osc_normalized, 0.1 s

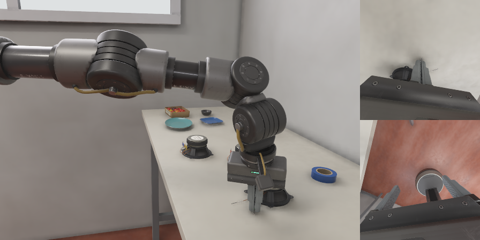R 523 69 1065, 0 0 -100, 0 -100 0, 110. L 649 572 856, -2 22 -98, -97 -23 -3, 1. Camera 790 46 1192, -52 81 -27, 84 54 1

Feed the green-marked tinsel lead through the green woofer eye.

[0.000, 0.000, 0.000, 0.000, 0.000, 0.000, -1.00, 0.003, 0.010, 0.009, -0.012, -0.044, 0.138, 0.91]
